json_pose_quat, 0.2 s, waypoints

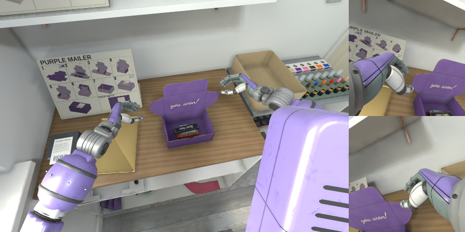R 667 -169 1011, 35 78 -52, 94 -31 17, 31, tips 15 24 125, 21 69 126, 4 69 125, -13 70 122. L 623 206 999, 29 -75 -60, -96 -23 -17, 36, tips 15 -21 124, 21 -72 125, 4 -72 126, -13 -73 122. Base. Camera 199 154 1548, 56 -13 -82, -22 -98 0
{"right": {"position": [0.667, -0.169, 1.011], "rotation": [0.225, -0.679, -0.545, -0.437], "gripper": 0.031, "thumb": [0.015, 0.024, 0.125], "index": [0.021, 0.069, 0.126], "middle": [0.004, 0.069, 0.125], "ring": [-0.013, 0.070, 0.122]}, "left": {"position": [0.623, 0.206, 0.999], "rotation": [0.213, 0.679, -0.583, 0.393], "gripper": 0.036, "thumb": [0.015, -0.021, 0.124], "index": [0.021, -0.072, 0.125], "middle": [0.004, -0.072, 0.126], "ring": [-0.013, -0.073, 0.122]}, "base": [0.000, 0.000, 0.000]}

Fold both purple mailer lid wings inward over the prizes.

{"right": {"gripper": 0.030, "middle": [0.004, 0.070, 0.125], "ring": [-0.013, 0.070, 0.121]}, "left": {"position": [0.660, 0.184, 1.009], "rotation": [0.230, 0.672, -0.563, 0.422], "thumb": [0.015, -0.022, 0.124]}}
